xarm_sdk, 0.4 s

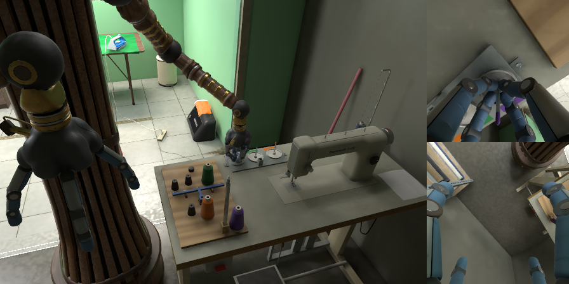R 679 -2 553, 0 0 -100, 0 100 0, 195, tips 0 -110 179, 109 0 179, 0 109 179, -109 0 179. L 163 698 30, 1 0 -100, -11 -99 0, 10, tips 0 14 179, 14 1 179, 0 -16 179, -16 0 178. Base. Camera 1165 37 1010, -71 37 -60, 45 89 3
right.set_servo_cartesian([678.5, -2.4, 552.9, -179.9, -0.1, 180.0])
right.set_gripper_position(850)
right.move_thumb(0.0, -109.6, 178.9)
right.move_index(109.4, 0.0, 179.0)
right.move_middle(0.0, 109.4, 179.0)
right.move_ring(-109.4, 0.0, 179.0)
left.set_servo_cartesian([163.4, 697.7, 29.8, -179.8, -0.3, -6.1])
left.set_gripper_position(42)
left.move_thumb(0.0, 13.8, 179.4)
left.move_index(13.7, 0.6, 179.1)
left.move_middle(-0.5, -15.6, 179.5)
left.move_ring(-16.1, 0.1, 178.2)
base.move(0.0, 0.0, 0.0)

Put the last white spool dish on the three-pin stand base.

right.set_servo_cartesian([678.4, -2.3, 552.9, -179.9, -0.1, 180.0])
left.set_servo_cartesian([163.1, 697.6, 29.3, -179.7, -0.3, -6.1])
left.set_gripper_position(48)
left.move_thumb(0.0, 14.8, 179.4)
left.move_index(15.0, 0.3, 179.5)
left.move_middle(-0.5, -16.8, 179.6)
left.move_ring(-17.3, -0.2, 178.3)
base.move(0.0, -0.1, 0.0)
